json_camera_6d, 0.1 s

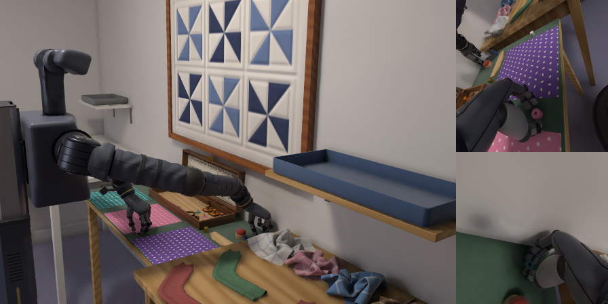R 122 313 1691, 0 97 23, 99 -3 13, 13, tips 14 33 124, 23 61 125, 6 61 125, -10 43 56, -22 42 51. L -351 302 1696, -1 97 23, -89 -12 45, 30, tips 15 -25 124, 23 -69 125, 6 -69 125, -10 -41 66, -21 -39 60. Base. Camera 705, 1 -97 -23
{"right": {"position": [0.122, 0.313, 1.691], "rotation": [-0.135, -0.228, 0.964, 0.991, -0.027, 0.132], "gripper": 0.013, "thumb": [0.014, 0.033, 0.124], "index": [0.023, 0.061, 0.125], "middle": [0.006, 0.061, 0.125], "ring": [-0.010, 0.043, 0.056], "little": [-0.022, 0.042, 0.051]}, "left": {"position": [-0.351, 0.302, 1.696], "rotation": [-0.461, 0.196, -0.866, -0.887, -0.116, 0.446], "gripper": 0.030, "thumb": [0.015, -0.025, 0.124], "index": [0.023, -0.069, 0.125], "middle": [0.006, -0.069, 0.125], "ring": [-0.010, -0.041, 0.066], "little": [-0.021, -0.039, 0.060]}, "base": [0.000, 0.000, 0.000]}

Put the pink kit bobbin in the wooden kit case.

{"right": {"position": [0.122, 0.314, 1.691], "rotation": [-0.134, -0.228, 0.964, 0.991, -0.029, 0.131], "gripper": 0.000, "thumb": [0.016, 0.043, 0.121], "index": [0.022, 0.055, 0.124], "middle": [0.006, 0.057, 0.124], "ring": [-0.010, 0.043, 0.056], "little": [-0.021, 0.041, 0.051]}, "left": {"position": [-0.351, 0.306, 1.697], "rotation": [-0.460, 0.196, -0.866, -0.888, -0.115, 0.446], "gripper": 0.030, "thumb": [0.015, -0.024, 0.124], "index": [0.023, -0.070, 0.125], "middle": [0.006, -0.069, 0.125], "ring": [-0.010, -0.040, 0.066], "little": [-0.021, -0.039, 0.060]}, "base": [0.000, 0.000, 0.000]}
